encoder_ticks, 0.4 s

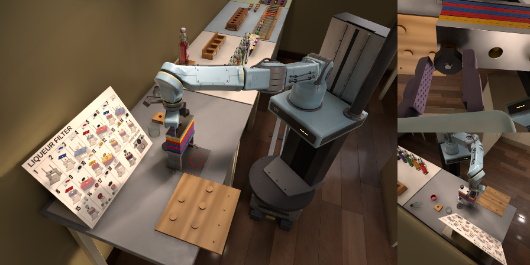R joints -20 71 -75 46 28 113 151, 746 -8 1058, 0 -1 -100, -53 -85 1, 35. Torso joints 585. Base. Camera 1024 636 1689, -37 -62 -69, -87 50 1
1826,2857,1196,2568,2370,3336,3762,35,585,0,0,2048

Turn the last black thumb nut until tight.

1889,2846,1320,2454,2277,3330,3236,35,585,0,0,2048
